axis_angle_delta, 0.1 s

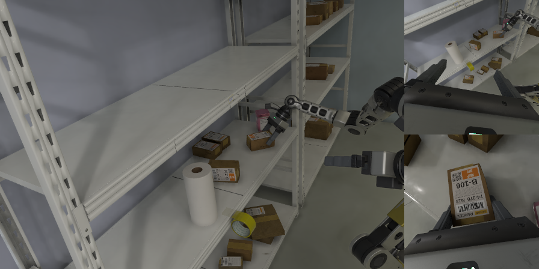R 292 -676 633, 65 -6 -75, -9 -100 0, 75. L 431 49 938, 25 -89 -38, -90 -7 -43, 110. Camera 874 564 1360, -20 -88 -44, -95 28 -13

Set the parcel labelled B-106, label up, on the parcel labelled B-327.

right position: 0.0 0.0 0.0; gripper: 6.8
